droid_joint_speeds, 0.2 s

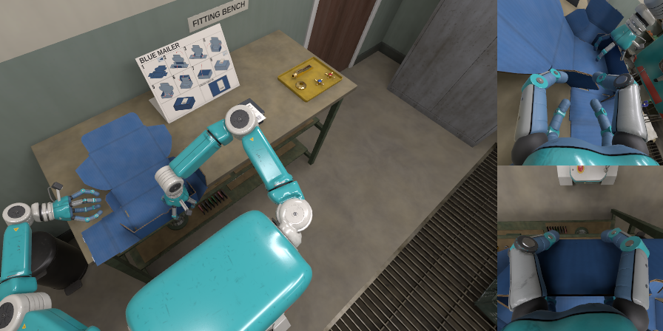R joints 106 36 -97 109 98 -67 46, 389 -56 854, 4 0 -100, 71 70 3, 79, tips 0 -47 123, 47 0 123, 0 46 123, -46 0 123. L joints 63 46 -45 58 -44 87 -99, 541 178 918, -23 -90 -38, -31 -31 90, 52, tips 0 33 123, 33 0 123, 0 -33 123, -33 0 124. Torso joints 355. Base. Camera -71 19 1820, 39 -35 -85, -62 -78 3

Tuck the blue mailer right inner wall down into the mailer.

[0.00, 0.00, 0.00, 0.00, 0.00, 0.00, 0.00, 0.30, 0.000, 0.000, 0.000, 0.000, 0.000, 0.000, 0.000, 0.000, 0.000, 0.000, 0.000, 0.000, 0.03, -0.15, -0.06, 0.13, -0.09, -0.20, 0.12, 0.58, 0.000, 0.000, 0.000, 0.000, 0.000, 0.000, 0.000, 0.000, 0.000, 0.000, 0.000, 0.000, 0.000, 0.000, 0.000, 0.00]
